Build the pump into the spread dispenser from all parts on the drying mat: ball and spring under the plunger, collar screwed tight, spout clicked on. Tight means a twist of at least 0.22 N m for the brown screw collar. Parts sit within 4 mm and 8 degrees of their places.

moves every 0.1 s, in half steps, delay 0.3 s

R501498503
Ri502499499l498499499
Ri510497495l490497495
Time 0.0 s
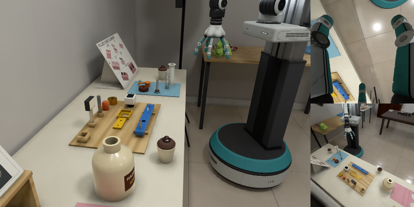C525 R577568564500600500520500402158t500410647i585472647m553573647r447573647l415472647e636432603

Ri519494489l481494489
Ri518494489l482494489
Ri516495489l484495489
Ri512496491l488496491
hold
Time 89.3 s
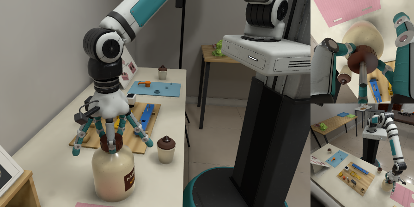C525 R472585381501600500482500598054t500465646i589471645m522528647r482529646l403469642e540468434

R503434503t500513496i519494487m492490496r506488496l489496492
R505414513498498499500t500522491i510497494m487483492r511482492l495498496
R515426554497488503500t500522490i495502504m487483491r512483491l502501501
R524456599497476507500t500491505i506498495m504506504r494507504l496499497
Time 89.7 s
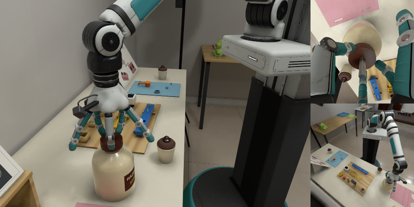C525 R471580380500600500483500598053t500466645i599468640m521528646r481528646l396466637e541466435

R524482599497476507500i509497493r490513507
R515496554498486504500t500483508
Rm504505502
Rm501502500l496499496
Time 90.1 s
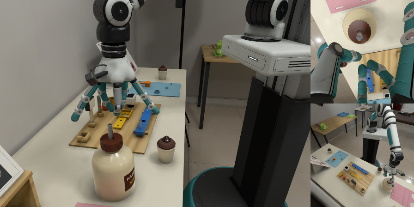C525 R475567394497600498471501596028t500478642i606466635m513518643r488517643l396466637e547451443

hold
Rl496499496
R502498510l496498496
R504502528499496502500l496498496
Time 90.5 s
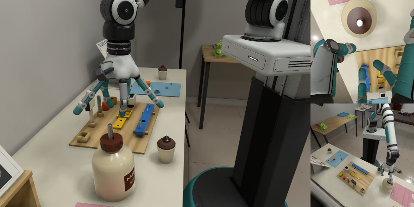C525 R475568397496600497468501595049t500467647i613464629m519526647r481527647l391465633e548448446

R506506552498490504500
R510512586497484507500l496499496
R511516610498476510500
R513518626501468513500
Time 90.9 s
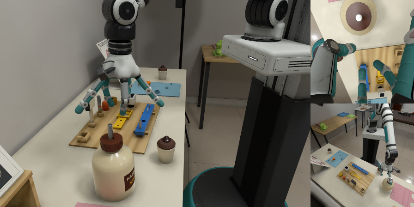C525 R476568401495600497466501594050t500467647i613463629m519527647r481527647l391464632e549447447

R515520632502460516500l498499498
R516522634506456518500
R515522636508452516500
R513522635513448516500l496499496
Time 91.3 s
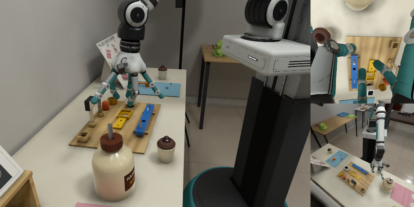C525 R477572421489599495451500587050t500467647i613463629m519527647r481527647l390464632e551440458

R513522635517446516500
R513520635520444515500
R513522635523442512500
R513522635525442508500
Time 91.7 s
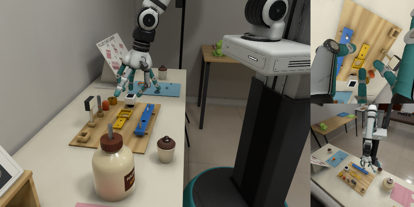C525 R480577453478597494422486560050t500467647i613463629m519527647r481527647l390464632e553435470

R511522635527440503500
R511522635529440499500
R511524635528440496500
R512522633526442494500
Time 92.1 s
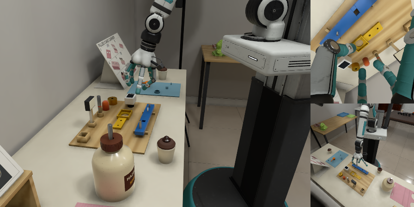C525 R482582482472596499406472519050t500467647i613463629m519527647r481527647l390464632e553434481

R512520633524442490500
R509520634521442485500
R511522636518442482500
R511522636514444482500
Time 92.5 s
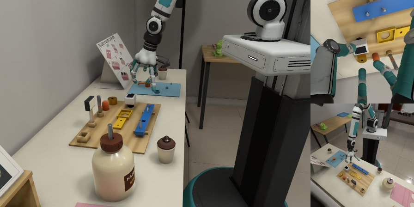C525 R484587510474596505407476472050t500467647i613463629m519527647r481527647l390464632e550437493

R509522636510446480500
R509522636508448482500
R509522634503450482500
R511522635499456482500
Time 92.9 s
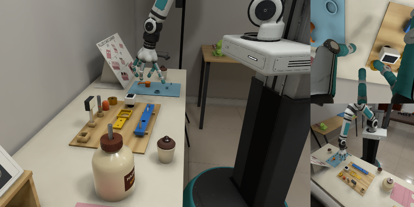C525 R486592538483598507425491434050t500467647i613463629m519527647r481527647l390464632e547443508

R511524630498462484500
R511536615496466488500
R508548590495472491500
R505554550498482495500
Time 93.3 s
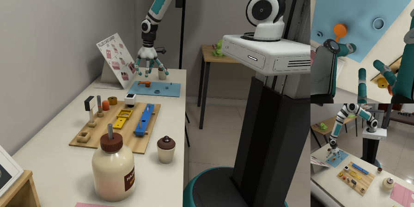C525 R488597567494600503452500412050t500467647i613463629m519527647r481527647l390464632e544455524

R502546516501490498500
R500524500
R501504498
hold
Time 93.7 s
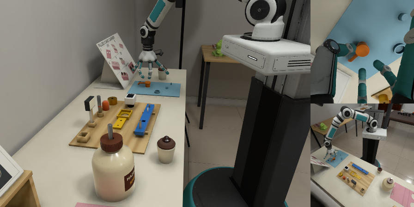C525 R489608583500600499469499405050t500467647i613463629m519527647r481527647l390464632e542470536

hold
hold
hold
R502498496
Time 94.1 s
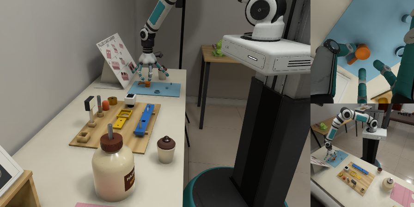C525 R489610583500600500469500405050t500467647i613463629m519527647r481527647l390464632e541473537

R500498494
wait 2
R503498499
hold
R503504499t500501500m500499500l497499497
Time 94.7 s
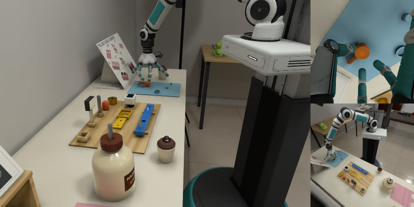C525 R489610583500600500469500405050t500467647i613463629m519527647r481527647l390464632e541472536

R503514499500498500500t500505498i499500501m498497499r502497499l498499498
R503524499t500502500i500500499m499499500r501499500l497499497
R503528499t500503499i499500500m499498499r501498499
R503524499t500507498i498501502m496494498r504494498l499500499
R503514499t500501500i502499498m499498500r501498500l497499497
R503504499t500502501m498498501r502498501l497499497
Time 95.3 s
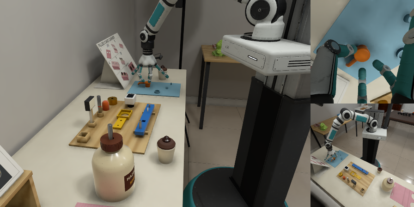C525 R489613583500600500470500405045t500470646i613463629m518525646r482525646l390464632e540475537

Rt500501501m499499501r501499501
Rt500503501m498497501r502497501
Rt500504500m497496500r503496500
Rt500504500m497496500r503496500
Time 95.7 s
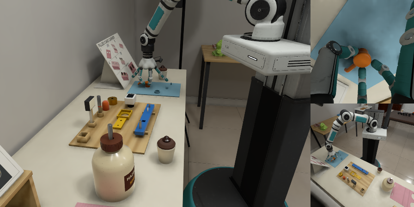C525 R489617583500600500470500405039t500473646i610464632m517522646r483523646l390464632e540478538

R501498498t500501499m499499499r501499499
Rt500510495i500500499m494492495r506492495l499500499
Rt500519489i498501502m489486491r511485491l502501502
Rt500525485i495502505m486482488r514481488l505502504
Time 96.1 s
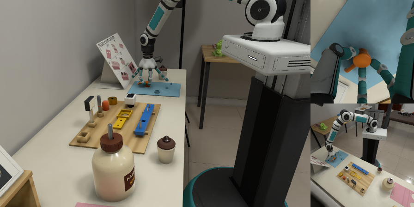C525 R489617583500600500470500405033t500476647i611464631m515520647r485520647l390464632e540478538

R503490499i494502505m487482488r513482488l506502505
R503472499t500523486i494502505l506502505
R501450487502506501500i495502504l506502505
R499432467502514501500
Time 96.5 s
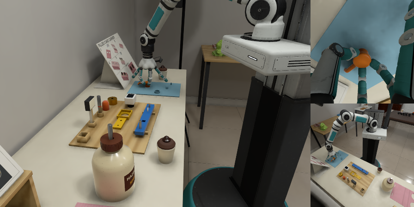C525 R489617583500600500470500405030t500478646i607465635m513518646r486519646l393466635e540478538

R496430436500524500500
R492444399498532499500
R491460375498536499500
R490466368500542500500i499500501
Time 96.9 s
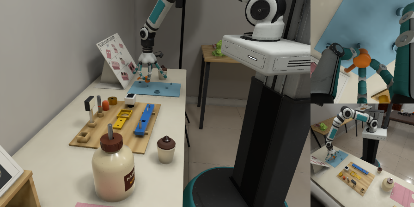C525 R489606578500600501463500407030t500478645i601467639m513518646r486519646l400468640e541470535

R490466368500546500500
R490464368498550499500
R490464368497554501500
R488466367497558501500
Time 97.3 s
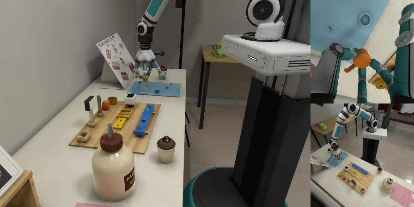C525 R486598552500600501438501421030t500478645i600468640m513518646r486519646l400468640e541456521

R488466367498562499500
R490466368498564499500
R490464368498566499500
R488464367497568501500
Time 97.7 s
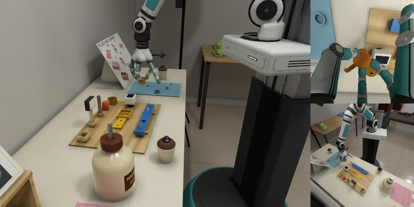C525 R484590524500600500412500453030t500478645i600467640m513518646r486519646l400468640e542447505

R487466369499568502500
R487466369498570499500
R487466369498570499500
R487466369497570501500
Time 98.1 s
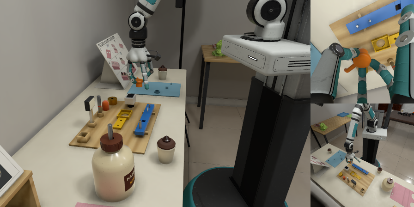C525 R482583495500600501400500500030t500478645i600467640m513518646r486519646l400468640e545441490

R487464369497570501500
R489464370498570499500
R487464369498570499500
R487466369497568501500
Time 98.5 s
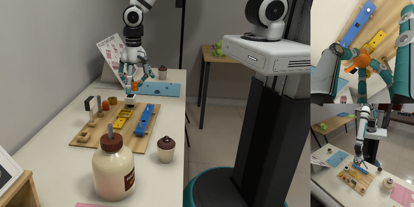C525 R479576467500600501413499550030t500478645i600467640m513518646r486519646l400468640e547438477

R489466370497566501500
R488466372497564501500
R488466372498562499500
R488464372500558500500
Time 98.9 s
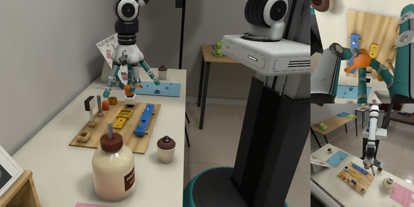C525 R477570442500600501443499582030t500478645i600467640m513518646r486519646l400468640e549439465

R489464370499554502500
R489464370497550501500
R490472377497544501500
R491484386499536502500
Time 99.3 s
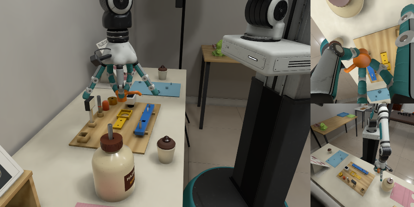C525 R474563414500600501485499599030t500478645i600467640m514518646r486519646l400468640e549443454

R493502408500528500500
R495524448498520499500
R500532485497512501500
R502518501
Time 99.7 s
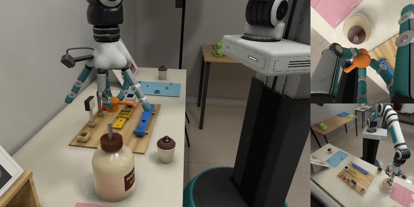C525 R472558384500600501521499598030t500478645i600467640m514518646r486519646l400468640e547452442

hold
hold
hold
hold
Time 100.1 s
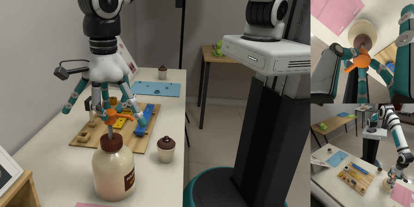C525 R472563380500600501528500596030t500478645i600467640m514518646r486519646l400468640e545458437

R501498507
hold
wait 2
R499502502501500498500
R497506501t500522487r512481487
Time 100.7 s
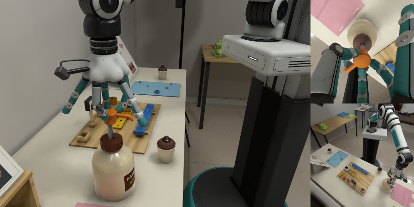C525 R472563380500600500528500596030t500478645i600467640m514518646r486519646l400468640e545457438

R499512502
R501514503
R502516501
R502518501
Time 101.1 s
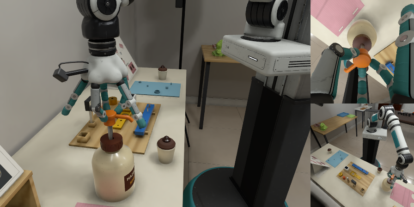C525 R471564380500600501528499596030t500478645i600467640m513518646r486519646l400468640e544459437

R503516503
R503512503
R503514503
R501518503
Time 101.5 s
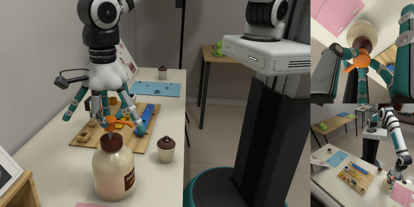C525 R471568380500600501528499596030t500478645i600467640m513518646r486519646l400468640e543460436

R501520503
R503518503r513483489
hold
hold
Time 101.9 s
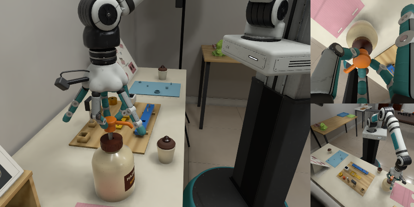C525 R471569380500600500528500596030t500478645i600467640m513519646r486519645l400468640e543461436

R503504503
R503490503
R503480503
R503470503
R503472503
R503480503
